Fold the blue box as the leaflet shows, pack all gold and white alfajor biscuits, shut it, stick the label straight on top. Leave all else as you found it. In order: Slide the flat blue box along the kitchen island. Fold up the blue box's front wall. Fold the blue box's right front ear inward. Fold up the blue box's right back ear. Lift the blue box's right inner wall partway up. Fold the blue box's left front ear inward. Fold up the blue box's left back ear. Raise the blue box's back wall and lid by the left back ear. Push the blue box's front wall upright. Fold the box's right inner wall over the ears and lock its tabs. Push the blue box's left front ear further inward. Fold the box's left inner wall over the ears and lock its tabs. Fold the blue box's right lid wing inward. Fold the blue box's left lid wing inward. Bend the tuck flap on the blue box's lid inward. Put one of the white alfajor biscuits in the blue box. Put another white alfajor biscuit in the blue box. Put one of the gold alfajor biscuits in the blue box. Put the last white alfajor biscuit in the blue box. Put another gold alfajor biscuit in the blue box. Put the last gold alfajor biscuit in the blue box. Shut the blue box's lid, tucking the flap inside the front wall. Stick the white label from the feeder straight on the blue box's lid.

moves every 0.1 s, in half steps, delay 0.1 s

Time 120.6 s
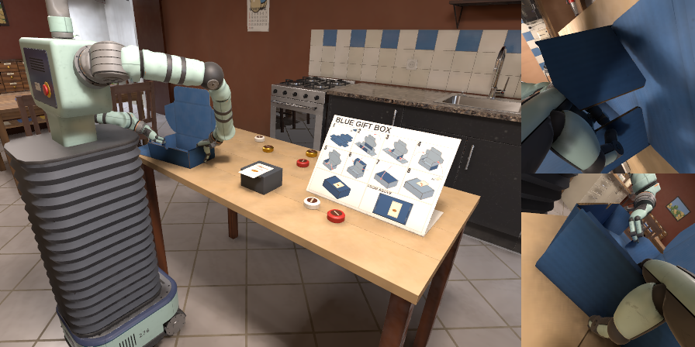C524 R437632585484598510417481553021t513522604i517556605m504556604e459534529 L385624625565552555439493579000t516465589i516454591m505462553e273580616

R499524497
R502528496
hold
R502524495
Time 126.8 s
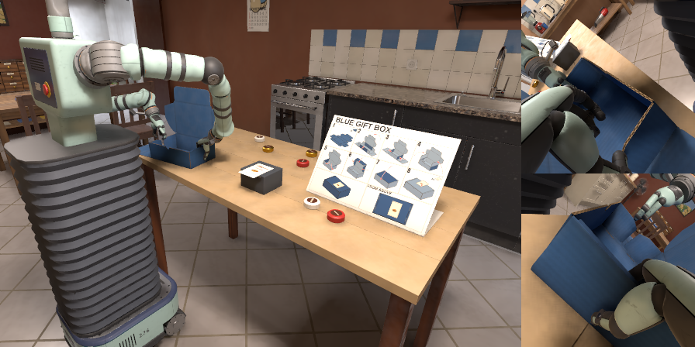C524 R438630584489599508417486553003t512530604i518545605m501546605e459530529 L384614609501600500425501566028t513489591i513433592m505463562e295579626

R480498476500512500500 L447498590488500488500e447482505
R477498472500514500500 L443508589489500486500e452488499
R476500474500514500500t505535480i498475485m504486492 L437526579487500485500e457500488
R478500475499512502500 L433544569485500485500
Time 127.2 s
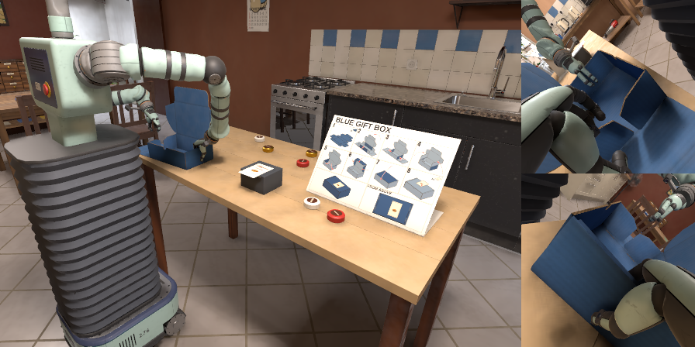C524 R434630580490599509421486560003t512530604i518545605m501546605e462529524 L372613627510599492425513565028t513489591i513433592m505463562e283575627

R486498483499508502500 L432554560484500482500
L436554551486500483500
R499502497 L461534529491500490500
R501504498 L488510508
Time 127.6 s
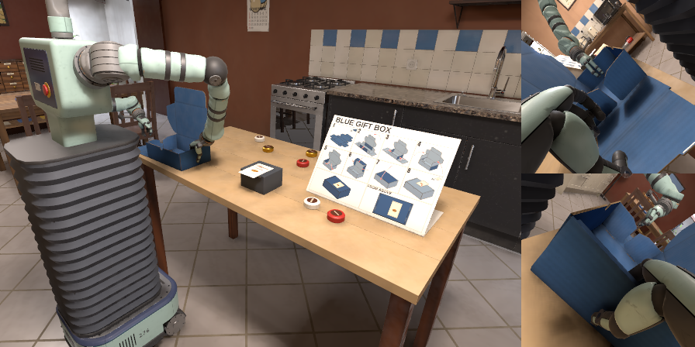C524 R431630577490599509425486565003t512530604i517545605m501546605e463529520 L358624641523595479428531563028t513489591i513433592m505463562e277577622

R501504498
hold
hold
hold
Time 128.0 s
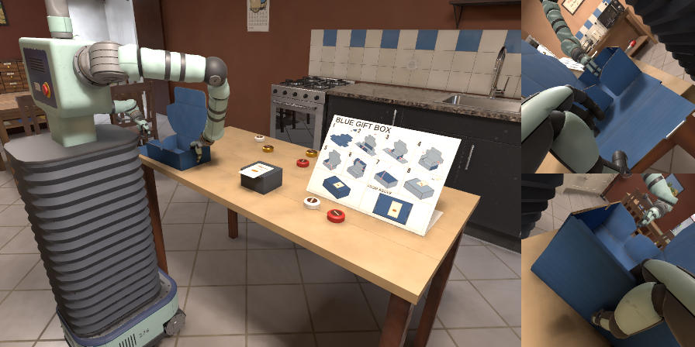C524 R431630577490599509425486565003t512530604i517545605m501546605e463529520 L356626642525594478429533562028t513489591i513433592m505463562e278577622

hold
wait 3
Rt504530484i499478488m503488493 L498520495497498497500
Rt503526488i499481490m503489494 L496544489496498494500
Rt502524490i499483492m503490495 L495552491496498494500
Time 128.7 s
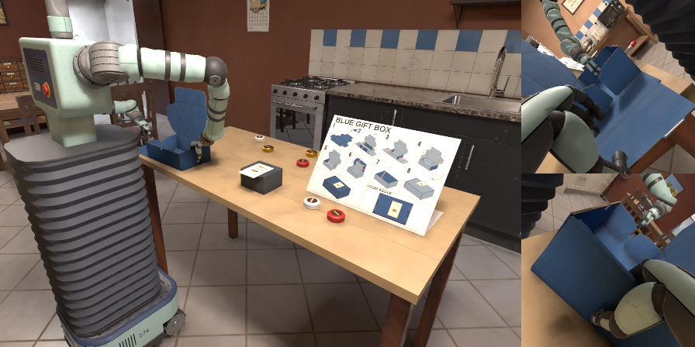C524 R431630577490599509425486565003t512530604i517545605m501546605e463529520 L356628642526594477429534561028t513489591i513433592m505463562e278578621

Rt502522491i500484493m502491496 L496550489496496494500
R499504497t501520492i500485493m500494497 L511528481
Rt501519492i500486494m500495497 L525502474503500503500
Rt502519493i503489495m501494497 L521476481511500514500
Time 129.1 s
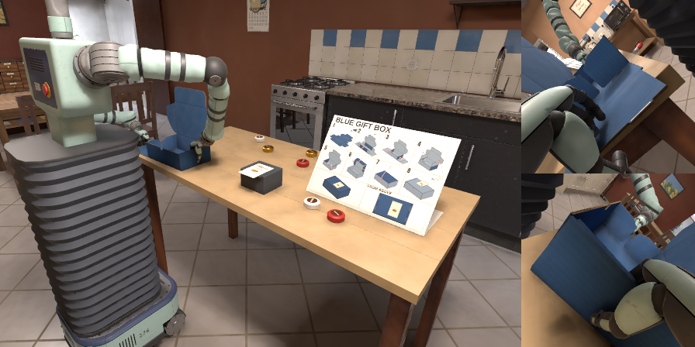C524 R431630577490599509425486565004t512529604i514545605m503546605e463529520 L357638639530592475429539559028t513489591i513433592m505463562e281583617

Rt502518493 L511456490519500521500
R500504500i501488495m501494498 L508446491519500521500
Rt501517494i499487495m500495498 L512442488515500520500
L519442482511500514500
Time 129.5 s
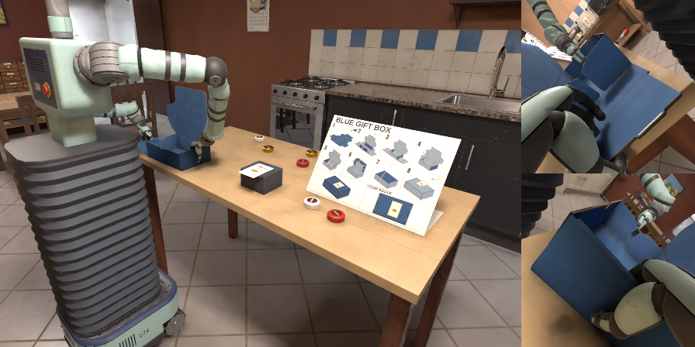C524 R432630577490599509425486565004t512529604i517545605m504546605e463530520 L360630636517598486425522563028t513489591i513433592m505463562e278579620

Ri500488495 L526442476506500507500
Ri501490496m500496498 L533442471t499500500
Rt502517494 L541444466499500502500
L546446459t499499499
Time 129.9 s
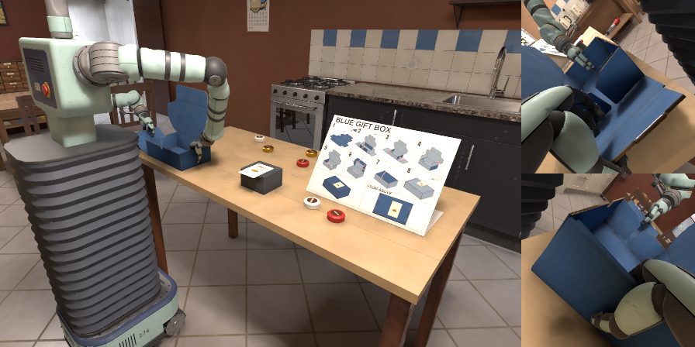C524 R431630577490599509425486565004t511529604i515545605m504546605e463530520 L365618632510599492424512563029t513489591i513433592m505463562e278574625

L550446456
L553454454e542504510
L557464451
L557474449
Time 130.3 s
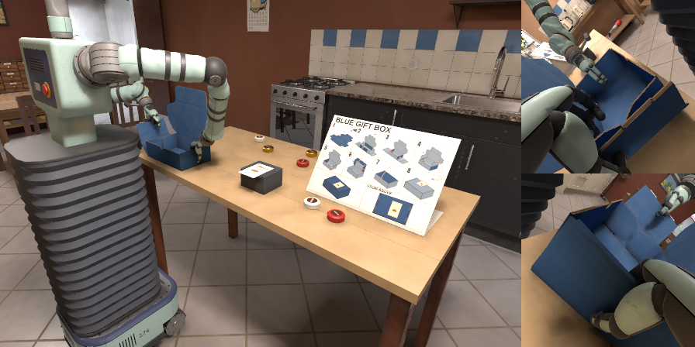C524 R431630577490599509425486565004t512529604i516545605m504546605e463529520 L376607622509599492423512563028t512489590i513433592m505463562e286573629

L555482450t501500500
L546488459
L528490475
L484486512
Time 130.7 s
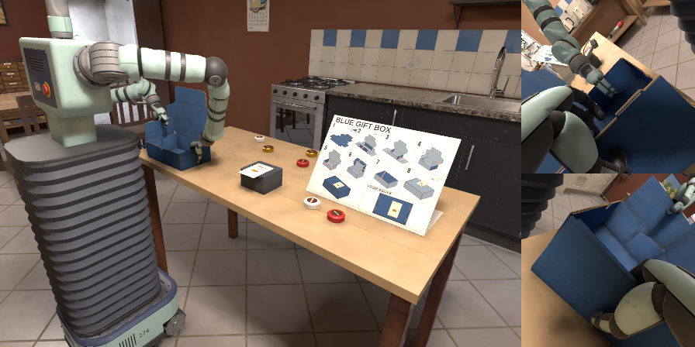C524 R431630577490599509425486565004t512529604i516545605m504546605e463529520 L388603612509599492424512563028t513489590i513433592m505463562e297574630

L441482549e444482508
L422480564e429474508
Rt503517494i501488495 L419482565e427468507
L416490561e427468503
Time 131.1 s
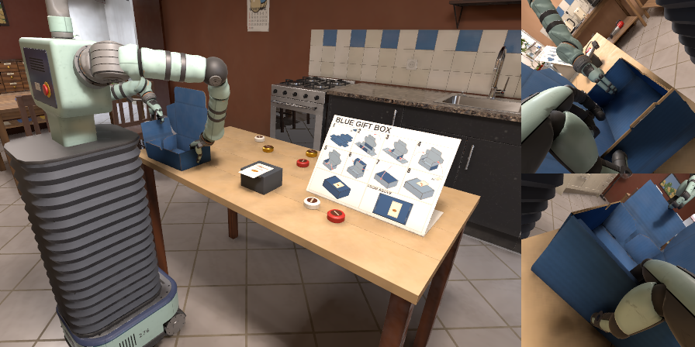C524 R431630577490599509425486565004t512529604i516546605m504547605e463529520 L379600620509599492424512563028t513489590i513433592m505463562e288571632

L413498558e426472494
L410504555
L415506550
L445504530
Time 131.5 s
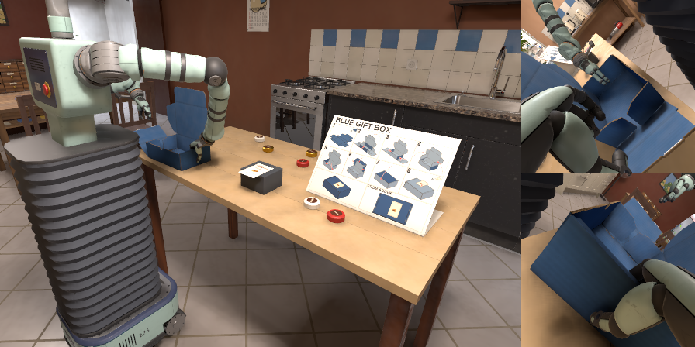C524 R432630577490599509425486565004t513529604i518545606m504547605e463529520 L360599633510599492424513563028t513489590i513433592m505463562e272564630

hold
hold
hold
hold
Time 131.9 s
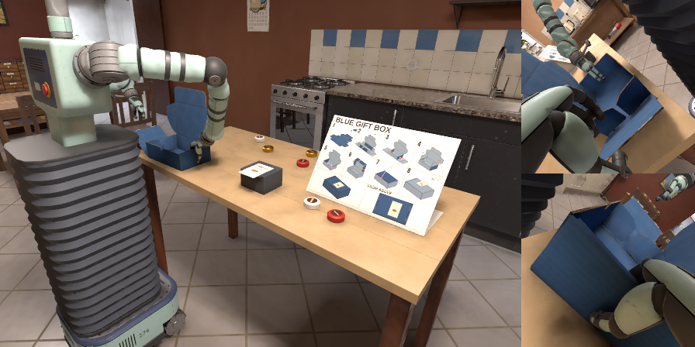C524 R432630577490599509425486565004t513529604i518545606m504547605e463530520 L353600637509599492424512563028t513489590i513433592m505463562e267562629

Lt500502503i500497504m500500504
Lt502507510i501490511m499496519
Lt500514512i502483512m498478536
Lt499518509i504485508m499457537
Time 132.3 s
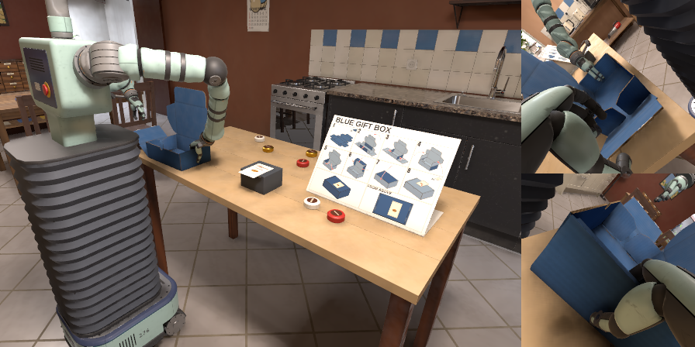C524 R432630577490599509425486565004t513529604i518545606m504547605e463529520 L353600637509599492424512563037t514493597i513425600m504463574e267562629

Lt500514504i503490502m499456523
Lt500508501i503496500m500468508
Lt499503500m500483501
Lt499501500m500492500
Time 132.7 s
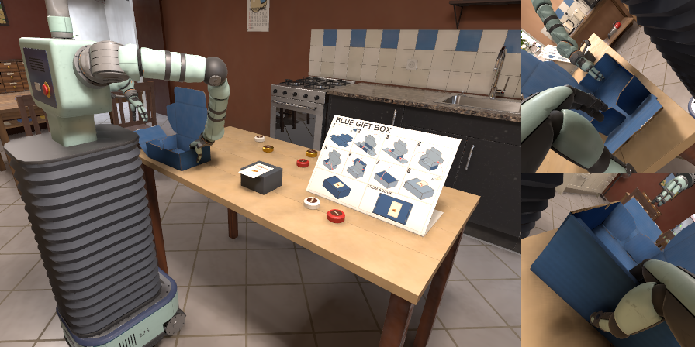C524 R432630577490599509425486565004t513529604i518545606m504547605e463529520 L353600637509599492424512563081t514510603i517411604m504416606e267562629

hold
L496500498501498498500t500497501i500506501m500502500
L483510504496490494500t500492501i500508501m500509500
L469520510492480488500t500488501i500507501m500511500
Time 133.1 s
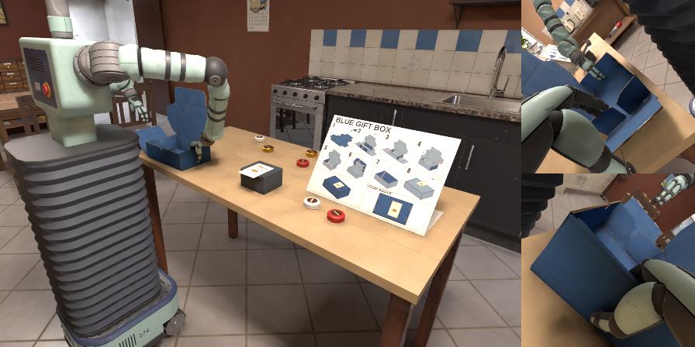C524 R432630577490599509425486565004t513529604i518545606m504547605e463529520 L353601637511599492423513562081t513509604i518415605m504412606e266562629

L462524512493474486500t500494500i500505500m500509499
Rt503517494i499487494 L462524512493472486500t500496500i500505500m500504500
L465526511492474488500t500498500i500502500m500501500
L468530508491476485500t500491500i500505500m500503500
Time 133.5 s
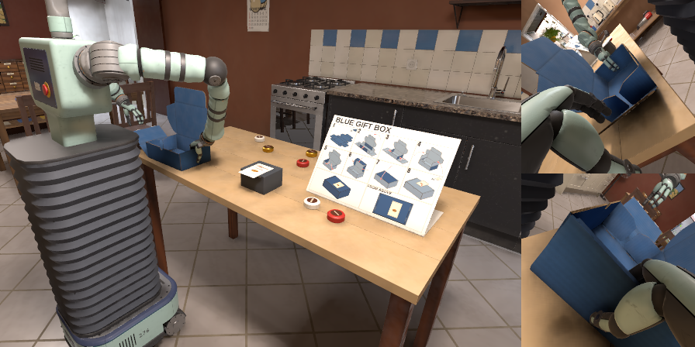C524 R432630577490599509425486565004t513529604i519545605m504546605e463530520 L345606640523597489414525545065t513500605i518422605m504422605e257566619

L479548502491480481500t500497500i500502500m500501500
L492560494492486479500t500501500i500501500
Rt503517494i496486494 L499540493495492487500t500503500
Li500499500
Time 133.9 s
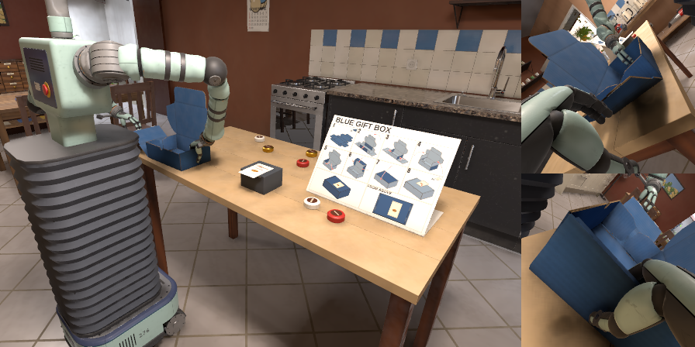C524 R432630577490599509425486565004t514529604i521545605m504546605e463530520 L342617640538591486414541531060t513497605i518424605m504424605e255575606

hold
Ri494486493
L504496495
L524492480499502497500
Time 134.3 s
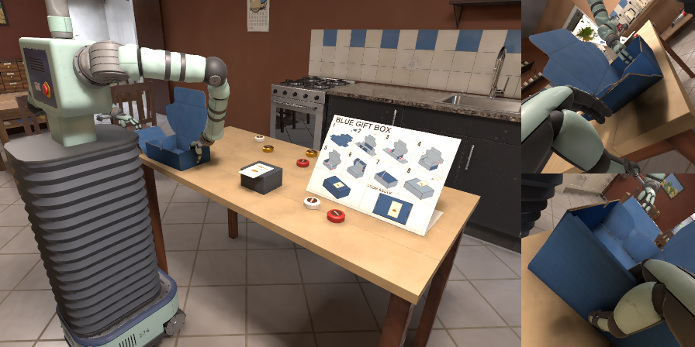C524 R431630577490599509425486565004t515529604i521545605m504546605e463530520 L342618640538591486414541530061t513498605i518424605m504424605e256576605

L545488463497504492500
Ri497487494 L556484461493508482500
L561482461488512473500
L567480462489516475500
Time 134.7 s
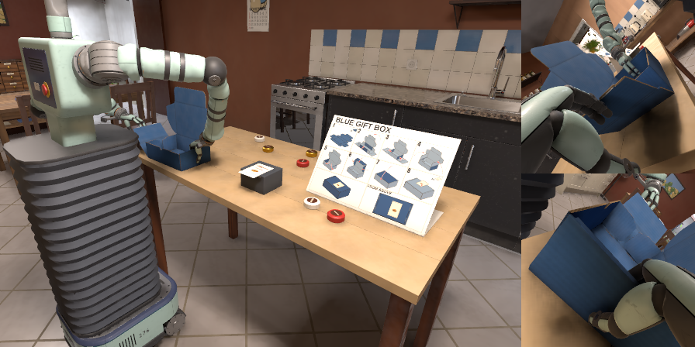C524 R431630577490599509425486565004t514528604i519544605m504546604e463529520 L352615633547586480420551532061t513498605i517424605m503424605e259579604

Ri498489495m500497499 L564472465492516479500
L564472465492518483500
L564472463492520488500m500499500
Rt503518493i501490496 L566480464496520494500
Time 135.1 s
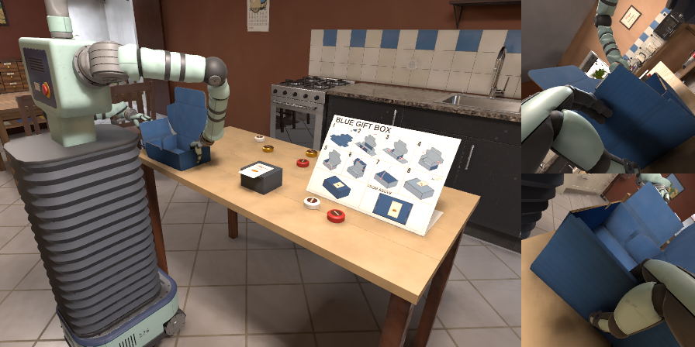C524 R431630577490599509425486565004t513529604i516545605m504546605e463530520 L367610625556576468434565538061t513498605i517424605m504424605e270585606

L567492462501520498500
L563506460505516504500
Ri499488495m500496498 L556518463510512513500i500498500
L541528472517508521500
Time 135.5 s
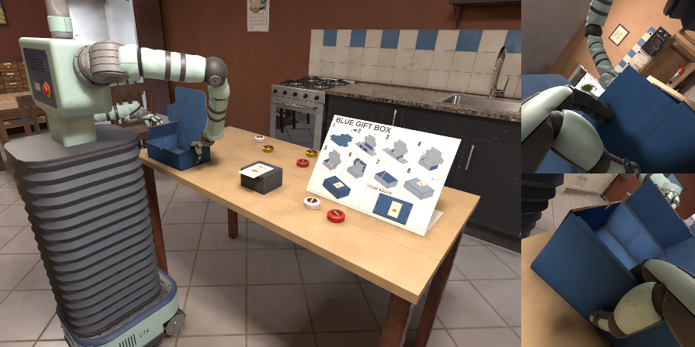C524 R432630577490599509425486565004t514529604i518546606m504546605e463530520 L382610616550578461439563548061t513498605i518425605m504423605e283587611

L524532480522504525500i500497500
L512520488514500517500i500499500
hold
Li500501500
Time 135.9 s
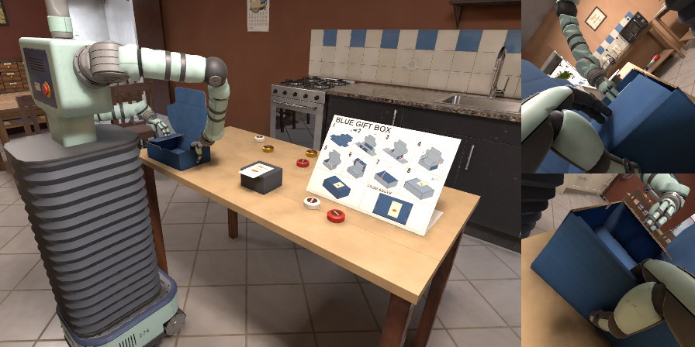C524 R432630577490599509425486565004t514529604i518546606m504547605e463530520 L386616613538587469432549555062t513498605i518423606m504423605e289586615

hold
L500500500t500498500i500502500m500503500
L503506499505502504500t500492500i500507500m500509500e511502500
L503514497509504510500t500488500i500511500m500512500
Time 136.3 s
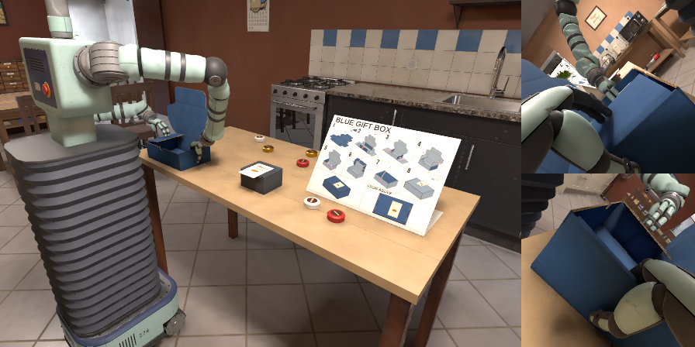C524 R432630577490599509425486565004t514529604i518546606m504547605e463530520 L386616613537588469432548556061t513497605i518424605m504423605e289586615

L504518495511502514500t500489500i500511500m500512500
L504520495513500515500t500502500i500511500m500512500
L501518498516500518500t500495500i500502500m500501500
L498514499520502524500i500499500m500497500
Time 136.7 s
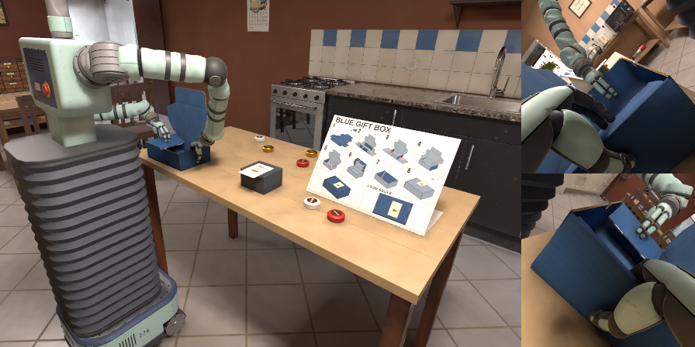C524 R432630577490599509425486565004t514529604i518546606m504547605e463530520 L387620613527593477429535560043t513490605i518436606m504435605e291586616

L497512501522500525500t500491499i500502499m500500499
L497510503521500522500i500505499m500503499
L497508501517500521500t500495499
L497506501516500518500t500496500i500505500m500504500
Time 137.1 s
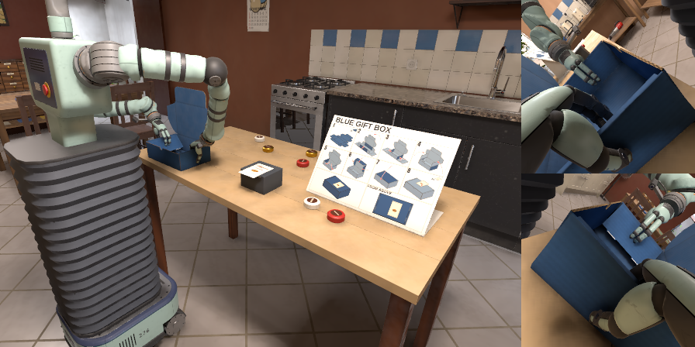C524 R432630577490599509425486565004t514529604i518546606m504547605e463530520 L386623613510599492425513564035t513483604i518436605m504434605e294583621

L497502501515500515500t500496500i500504500
L495502502513500515500i500504500m500503500
L495504502509500510500t500497500i500505500m500503500
Rt501516494i499487494m500495497 L495504502t500497499m500503500
